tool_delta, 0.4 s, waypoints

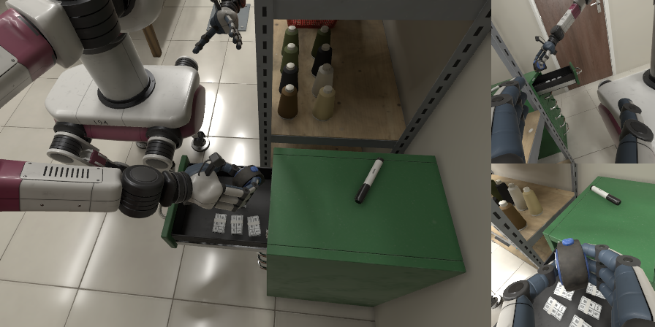R -40 588 318, 74 56 37, 45 0 -89, 26, tips 0 -23 144, 23 19 145, 0 20 146, -23 22 146. L -131 593 813, -23 7 -97, -90 37 24, 126, tips 0 76 145, 23 -74 147, 0 -74 147, -23 -74 147. Camera 747, -5 85 53, 100 6 0

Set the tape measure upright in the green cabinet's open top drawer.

R439470545461489531485t500528488i500486495m500485495r500483495 L500500500
